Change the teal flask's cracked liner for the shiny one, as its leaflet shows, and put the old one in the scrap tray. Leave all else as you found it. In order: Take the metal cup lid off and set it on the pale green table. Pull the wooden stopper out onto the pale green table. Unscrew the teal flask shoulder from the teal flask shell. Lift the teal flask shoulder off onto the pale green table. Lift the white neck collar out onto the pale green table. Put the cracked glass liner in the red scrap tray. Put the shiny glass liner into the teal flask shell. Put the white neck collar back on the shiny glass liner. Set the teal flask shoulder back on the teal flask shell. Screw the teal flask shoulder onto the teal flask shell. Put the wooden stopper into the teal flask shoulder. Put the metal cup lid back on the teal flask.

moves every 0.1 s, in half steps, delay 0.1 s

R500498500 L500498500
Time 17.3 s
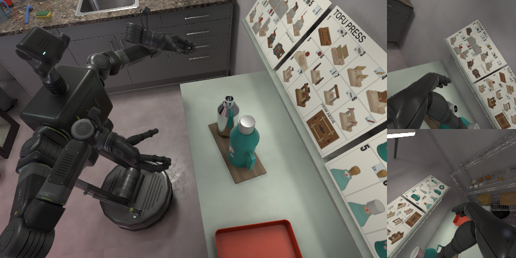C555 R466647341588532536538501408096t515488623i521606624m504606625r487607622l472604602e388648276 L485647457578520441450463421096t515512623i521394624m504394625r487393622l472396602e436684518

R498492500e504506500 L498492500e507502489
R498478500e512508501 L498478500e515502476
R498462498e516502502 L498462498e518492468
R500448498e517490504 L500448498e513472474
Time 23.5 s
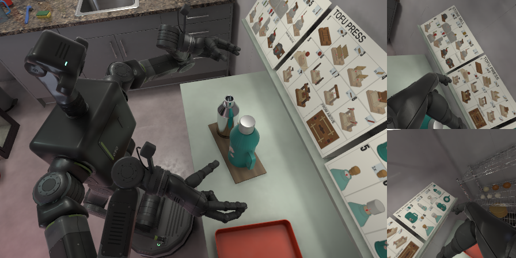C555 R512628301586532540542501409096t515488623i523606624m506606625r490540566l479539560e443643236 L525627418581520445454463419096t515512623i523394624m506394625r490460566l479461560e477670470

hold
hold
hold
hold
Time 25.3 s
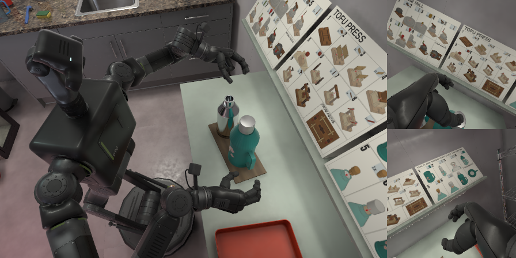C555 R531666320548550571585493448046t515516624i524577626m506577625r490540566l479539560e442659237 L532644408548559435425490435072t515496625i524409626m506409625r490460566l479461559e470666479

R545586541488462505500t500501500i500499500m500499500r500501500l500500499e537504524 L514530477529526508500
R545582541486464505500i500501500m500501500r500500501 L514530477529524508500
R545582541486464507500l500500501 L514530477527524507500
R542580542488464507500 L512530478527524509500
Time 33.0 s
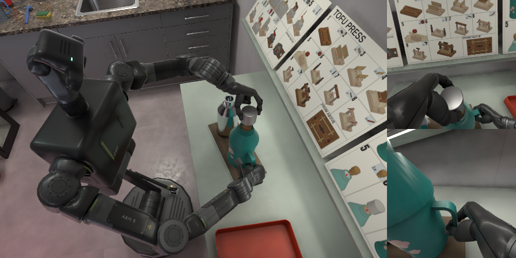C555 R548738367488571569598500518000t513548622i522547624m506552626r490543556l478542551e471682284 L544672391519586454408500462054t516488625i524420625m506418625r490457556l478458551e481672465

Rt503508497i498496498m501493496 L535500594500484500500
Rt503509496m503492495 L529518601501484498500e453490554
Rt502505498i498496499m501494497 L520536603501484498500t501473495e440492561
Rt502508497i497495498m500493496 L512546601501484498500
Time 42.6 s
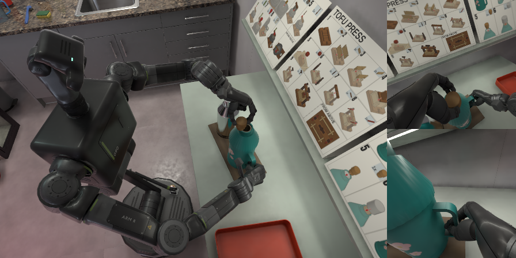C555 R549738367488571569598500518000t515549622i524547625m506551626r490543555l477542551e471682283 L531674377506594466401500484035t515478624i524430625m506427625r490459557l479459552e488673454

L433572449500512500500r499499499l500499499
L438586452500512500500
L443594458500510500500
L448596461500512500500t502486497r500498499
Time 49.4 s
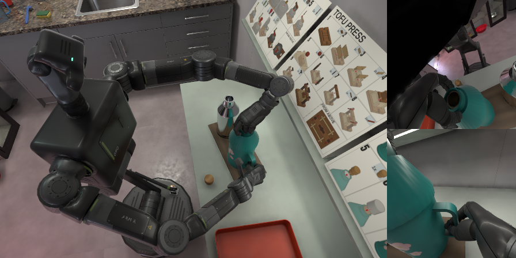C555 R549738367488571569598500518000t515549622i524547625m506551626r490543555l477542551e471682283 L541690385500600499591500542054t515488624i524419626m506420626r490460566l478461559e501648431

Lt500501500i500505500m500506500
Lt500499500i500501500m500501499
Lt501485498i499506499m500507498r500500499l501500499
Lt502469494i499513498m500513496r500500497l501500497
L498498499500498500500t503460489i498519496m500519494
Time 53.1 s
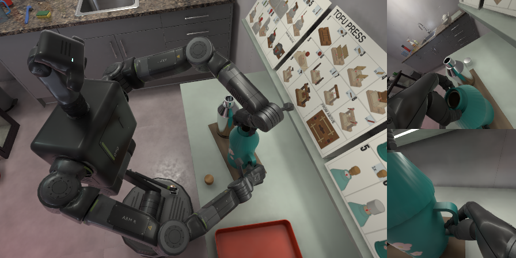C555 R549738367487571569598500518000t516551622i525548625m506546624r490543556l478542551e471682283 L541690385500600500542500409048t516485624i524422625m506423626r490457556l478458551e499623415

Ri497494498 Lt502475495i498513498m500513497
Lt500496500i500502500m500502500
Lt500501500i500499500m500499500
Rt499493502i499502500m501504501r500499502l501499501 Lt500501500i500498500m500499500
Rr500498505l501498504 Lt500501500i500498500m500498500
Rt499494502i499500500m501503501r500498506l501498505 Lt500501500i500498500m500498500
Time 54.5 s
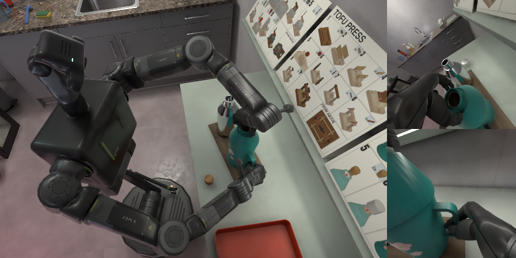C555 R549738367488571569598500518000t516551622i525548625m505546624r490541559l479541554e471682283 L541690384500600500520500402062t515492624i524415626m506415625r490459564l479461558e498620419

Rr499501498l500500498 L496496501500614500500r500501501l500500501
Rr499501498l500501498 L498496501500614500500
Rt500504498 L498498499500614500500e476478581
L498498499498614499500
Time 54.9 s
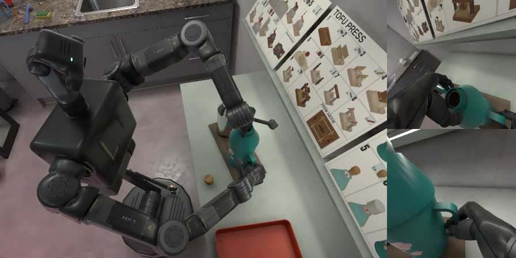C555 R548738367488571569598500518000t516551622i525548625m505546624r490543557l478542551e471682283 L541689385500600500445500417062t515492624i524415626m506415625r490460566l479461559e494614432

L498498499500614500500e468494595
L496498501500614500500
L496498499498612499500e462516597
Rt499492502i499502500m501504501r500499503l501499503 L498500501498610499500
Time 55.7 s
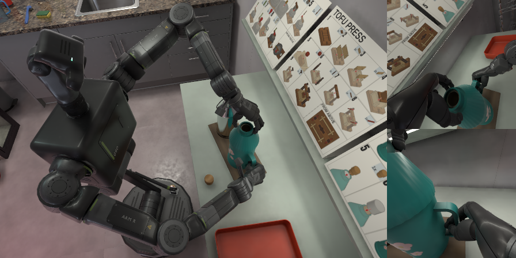C555 R549738367488571569598500518000t516552621i525550625m506547624r490541562l479540556e471682283 L541690385500600500412500548062t515492624i524415626m506415625r490460566l479461559e482619463

Rt500502499i498495498m500498499l501501498 L499498498498572499500e499556527
Rt500508496i496490496m500494497r500501497l501501498 L500498500500574500500
Rt501512494i495488495m499493496r500501497l500501498 L498500501500576500500
Rt501514493i495487495m499492495 L498496499500580500500
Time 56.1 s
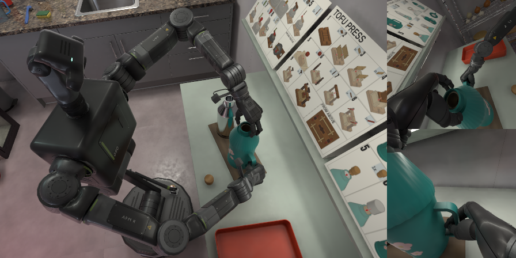C555 R549738367488571569598500518000t517552622i525550625m506547624r490542559l479541554e471682283 L541690385500600500446500584062t515492624i524415626m506415625r490460566l479461559e483629466

Rt502516492i495486494m499491495l500500498 L496498499500588500500
Rr500501499l500500499 L497498497500598500500
Rt502513493i496487494m500493496r500501498l500501498 L499500498500606500500
Rt500504497i499492497m499497499r500501498 L499498498500614500500e555526411
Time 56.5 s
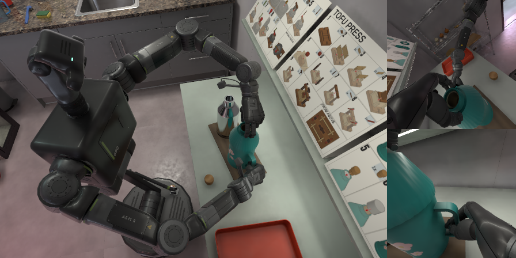C555 R549738367488571569598500518000t516552622i523550626m506546624r490543557l478541552e471682283 L541690385500600500503500600062t515492624i524415626m506415625r490460566l479461559e490638459

Rt498495500i501496499m499501501r500501498l500501498 L497498497500616500500
Rt498495500i502497499m499502502r499500500l500499500 L497498497501616498500e549502385
Rt497493501i501502501m500504502r500499503l501498503 L497500497501616498500
Rt497495501r500498505l501498505 L496496499502592499500
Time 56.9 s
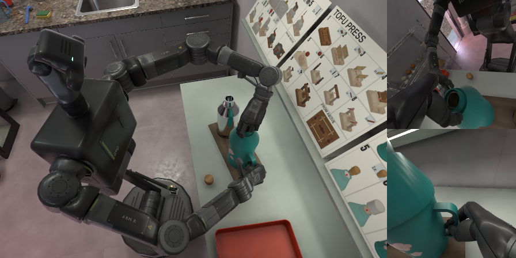C555 R549738367488571569598500518000t515550621i525548625m505545624r490543555l478542550e471682283 L541690385500600499573501569062t515492624i524415626m506415625r490460566l479461559e499640439

Rt497496501i500502501 L496496499502550501500
Rt497495501
Rt496495500i501501500m499504502 L498498501
L498498501502500499500
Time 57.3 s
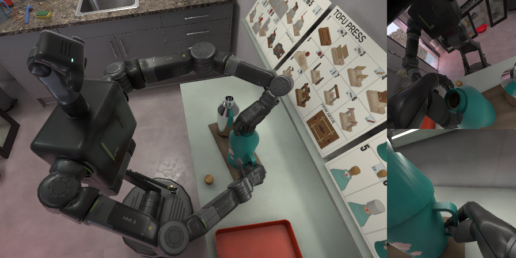C555 R549738367488571569598500518000t516550620i526549625m505546624r490542560l478540555e471682283 L541690384500600499591501542062t515492624i524415626m506415625r490460566l479461559e501640432

Lt500497500i500502500m500503500
Ri502501501m499503503 Lt500494500i500504500m500505500
Rt496496501 Li500504500m500505500
Rt496495500i502504501m499505502 Lt500495500i500505500m500505500
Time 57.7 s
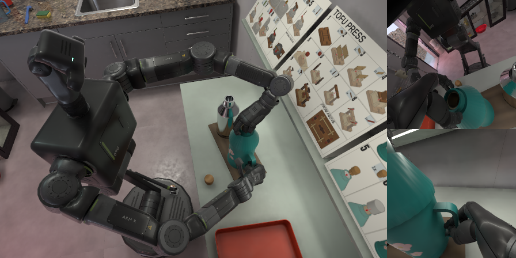C555 R549738367488571569598500518000t515549619i526548625m504545624r490542560l478540555e471682283 L541690385500600500591500542056t515489624i524417626m506419625r490460566l479461559e501640432

Rm500505502 Lt499500500i500505500m500505500
Li500505500m500502500
Li500505500m500499500
Lt500492500i500503499m500504499
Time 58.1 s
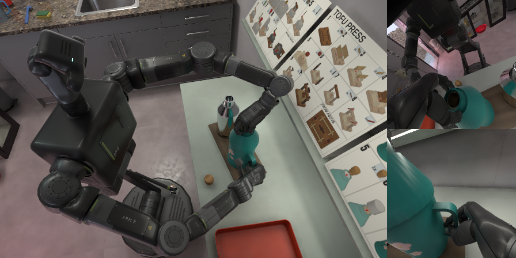C555 R549738367488571569598500518000t515548618i527551626m504546624r490542560l478540555e471682283 L541690385500600500591500542051t515488624i524423625m506422625r490460566l479461559e501640432

Lt501477497i499510498m500511497r500499498l500499498
Ri500501500m499504502 Lt503464491i498517496m500518495r500500497l501500497
L496496499500498500500t503461489i498519496m500519494r500500497l501500497
L496496499500486500500t503461489i498521496m500520494r500500497l501500498
Ri499499501 L496496499500466500500r500500497l500500498
Rt496497502i498499500 L496496499500434500500m499521494r500500497l500500498e483498564
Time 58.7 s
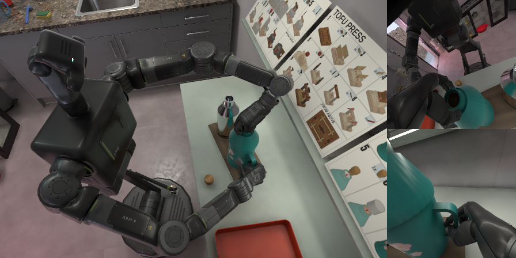C555 R549738367488571569598500518000t515547618i527552626m504547624r490542560l478540555e471682283 L541690385500600500588500548048t515486624i524423625m507422625r490460562l479461556e500640435

Ri498498500 L498496499500406500500t504461488i497520495r500500497l500500498
Rm500503501 L498496501500392500500e460488603
L498496501498388499500m500520494r500499498l500499498
L496496499498388499500
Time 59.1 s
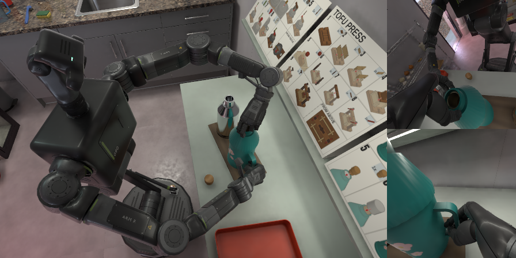C555 R549738367488571569598500518000t515547619i526551626m504548625r490542560l478540555e471682283 L541690385500600501544499590047t515486624i524423625m505423625r491460559l479460553e493639454

Rt496497501 L496496499498390499500e451472576
L497496497498398499500r499499498l500499499
Ri499498499 L497496497500406500500e464444534
Ri499496499m500500501 L497496497501414498500
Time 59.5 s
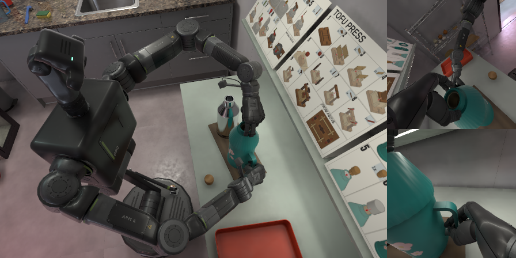C555 R549738367488571569598500518000t515547619i526551626m504548625r490542560l478540555e471682283 L541690385500600500473500596048t515486624i524424625m506423625r490459557l478459552e484632466

Ri499498499m500502501 L497496497501420498500r500498499l500499499
Rm500502501 L497496497500424500500
Ri499497499 L497496497500424500500e502486492
Ri499498500 L497496497501420498500e512520493
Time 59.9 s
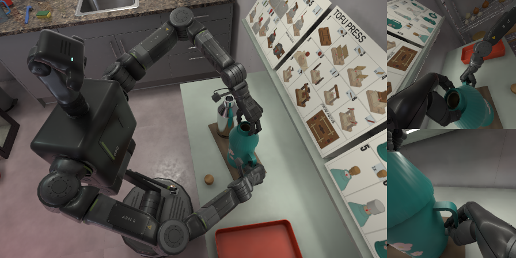C555 R549738367488571569598500518000t515547619i525551626m504548625r490542560l478540555e471682283 L541689385499600500427500569048t515486624i524424625m506423625r490457556l478458551e482623466

L498496499501414498500e523534483
Ri499495499m500500501 L500496500502406499500
Rm500501501 L501496498502396501500
Rt496498501 L499496496502388501500
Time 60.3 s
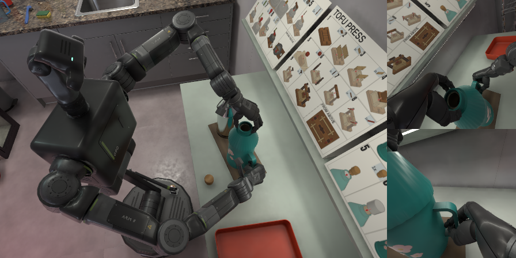C555 R549738367487571569598500518000t515547619i526549625m504547625r490542560l478540555e471682283 L541689385500600499401500516048t515486624i524424625m506423625r490457556l478458551e487626459

Ri499500500m500502501 L499494498502386499500e546482407
L499494498502388499500e539476399
Ri498497499m500501500 L498494499502388501500e534480397
L498494499502388501500
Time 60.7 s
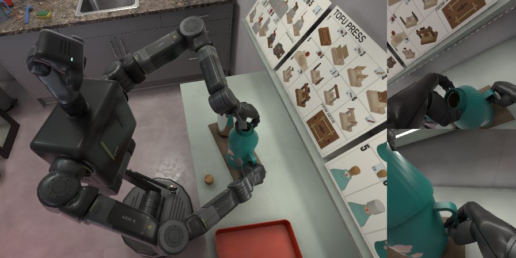C555 R549738367488571569598500518000t515547620i526550626m504548625r490542560l478540555e471682283 L541689385500600499418500443048t515486624i524424625m506423625r490457556l478458551e495623441

L498496499502388501500e521492404
Rm500501501 L499496498502386501500t505460488e512480402
L499494498502386501500e506480406
L499494498500386500500e504490416
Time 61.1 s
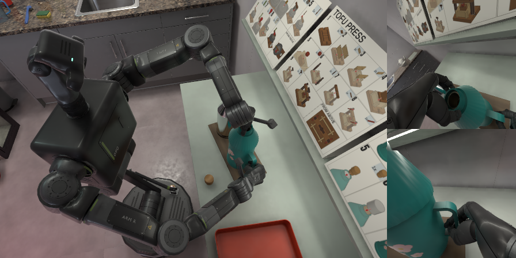C555 R549738367488571569598500518000t515547620i525550625m504548625r490542560l478540555e471682283 L541689385500600500480500402047t515486624i524424625m506423625r490457556l478458551e498621423

L499494498500390500500
L498494499500422500500
L498496499499464502500
hold
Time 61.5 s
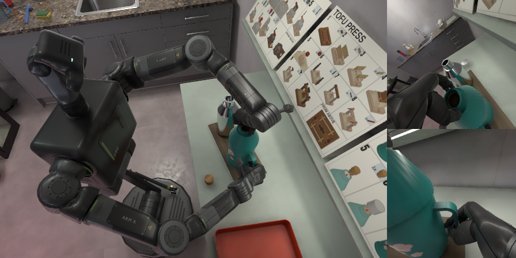C555 R549738367487571569598500518000t515547620i525549625m504547625r490542560l478540555e471682283 L541689384500600500541500409048t515486624i524424625m506423625r490457556l478458551e499623415

Ri499497499 L496496499498498499500
hold
hold
Lt503475495i498512498m500512497
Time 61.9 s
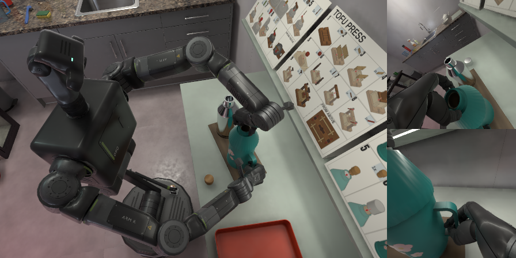C555 R549738367488571569598500518000t515547620i526550625m504547625r490542560l478540555e471682283 L541689384500600500542500409048t515486624i524424625m506423625r490457556l478458551e499623415

Lt500496500i500502500m500502500
Lt500501500i500499500m500499500
L498496499t500501500i500499500m500499500
Lt500501500i500498500m500499500
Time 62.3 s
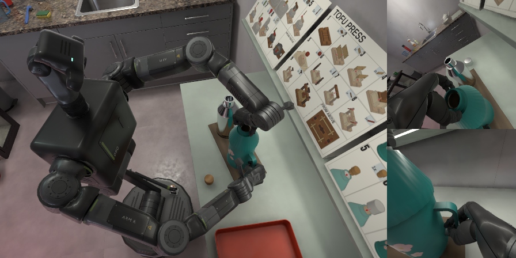C555 R549738367487571569598500518000t515547620i526549625m504547625r490542560l478540555e471682283 L541689384500600500542500409053t515488625i524421626m506420626r490457556l478458551e499623415

Rt496497500 Lt500502500i500498500m500498500
Lt500506500i500493500m500494500r500502502l500501502
Rm499502501 Li499492499m500492499r500501504l500501503
Lt500503500i499495500m500495500r500503504l501502506
Lt500499500i499500500m501500500r500501506l501501503
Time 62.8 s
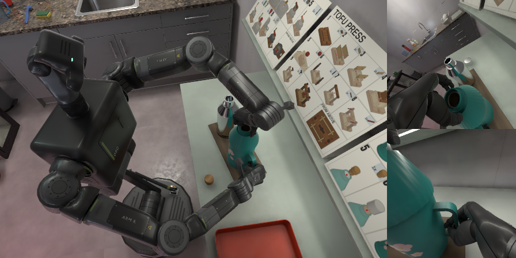C555 R549738367488571569598500518000t514546619i526549625m503547625r490542560l478540555e471682283 L541689384500600499542499409066t515493625i524413625m506413625r490459559l478459554e499623415

Rm500502501 L498498499500516500500i500502500r500501503e497490497
L498498499500556500500m500502500r500500502l500500502
L496498499501594498500r500500502
L496496501501612498500e484460552
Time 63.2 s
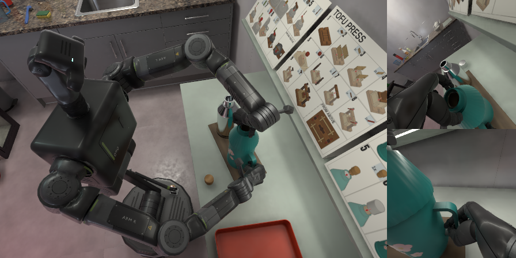C555 R549738367487571569598500518000t514546619i525549625m504547625r490542560l478540555e471682283 L541689384500600499510499401062t515492625i523415625m506415626r490460563l478460557e498619418

L496496501500614500500r500500502l500500502
L498498501500614500500r500500502e479470569
L498500499500616500500
L498498499501614498500l501501501e472486588
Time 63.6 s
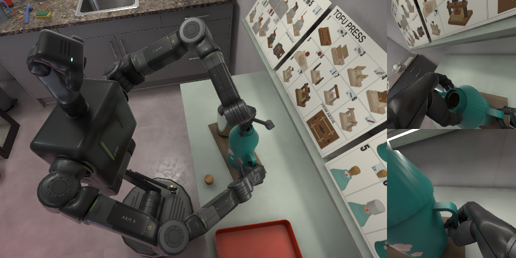C555 R549738367488571569598500518000t514546619i525549625m504547625r490542560l478540555e471682283 L541689385500600500436500423062t515492625i524415625m506415626r490460566l478460559e494613432

L496496499501614498500
L496496499500614500500e465508600
L498498501500612500500
L499498502500610500500e463526592
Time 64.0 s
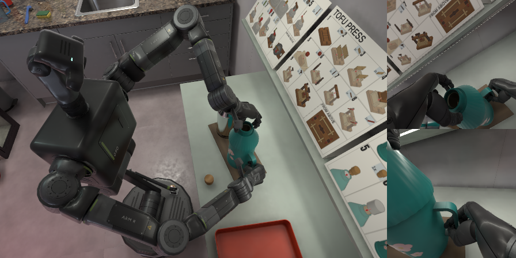C555 R549738367488571569598500518000t514546619i525549625m504547625r490542560l478540555e471682283 L541689384500600500401500490062t515492625i524415625m506415626r490460566l479461560e487614451

Ri498497499 L498498499498606499500
L498498499498594499500
L500498500498584499500e483528539
L501498498498576499500
